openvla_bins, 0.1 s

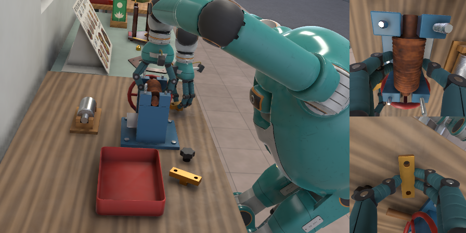R 17 -49 1365, -10 91 40, 59 38 -72, 17, tips 0 -18 144, 12 17 146, -12 17 146. L -61 -73 1152, -13 90 43, -99 -7 -15, 46, tips 0 32 146, 12 -31 147, -12 -31 147. Base. Camera 590, 12 -89 -44

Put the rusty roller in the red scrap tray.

128 131 129 128 128 128 6 128 123 132 128 132 130 128 133 131 128 128 128 128 128 128 58 128 118 123 128 136 125 128 136 126 128 128 128
